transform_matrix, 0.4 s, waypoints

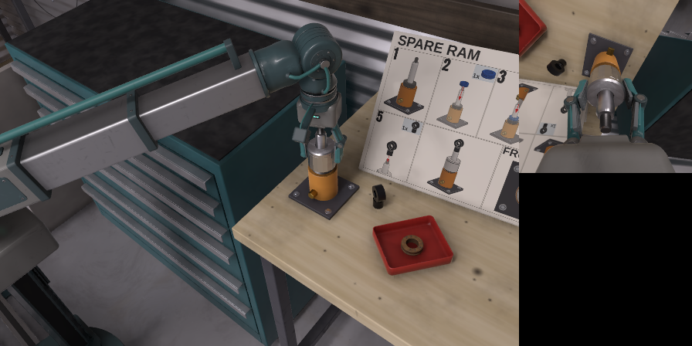R 528 663 1002, 0 0 -100, -94 -34 0, 55. Base. Camera 960 117 1646, -54 47 -70, 74 66 -13
matrix: 0.335 -0.942 -0.003 0.528 -0.942 -0.335 0.001 0.663 -0.002 0.002 -1.000 1.002; gripper: 0.055
base: 0.000 0.000 0.000

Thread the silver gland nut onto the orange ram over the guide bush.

matrix: -0.643 -0.766 0.000 0.528 -0.766 0.643 0.003 0.662 -0.002 0.002 -1.000 1.000; gripper: 0.046
